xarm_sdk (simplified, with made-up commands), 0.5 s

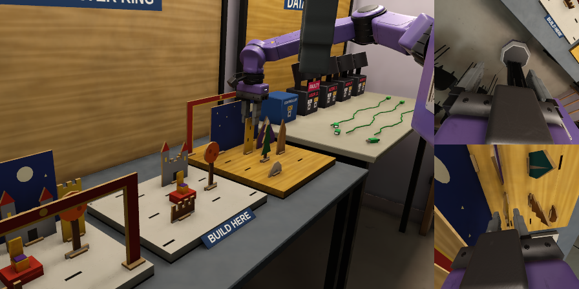R 498 -519 959, 0 0 -100, -88 48 0, 30. L 369 210 1241, 0 0 -100, 0 -100 0, 94. Base. Camera 395 660 1283, 17 -93 -33, -98 -19 4
right.set_servo_cartesian([498.0, -519.0, 959.3, 179.9, -0.1, -118.7])
right.set_gripper_position(267)
left.set_servo_cartesian([368.7, 209.7, 1240.8, -180.0, 0.0, 0.0])
left.set_gripper_position(850)
base.move(0.0, 0.0, 0.0)

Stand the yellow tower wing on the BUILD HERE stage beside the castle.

right.set_servo_cartesian([497.7, -519.0, 959.1, 180.0, -0.1, -118.7])
right.set_gripper_position(0)
left.set_servo_cartesian([368.6, 209.8, 1240.7, -180.0, 0.0, 0.0])
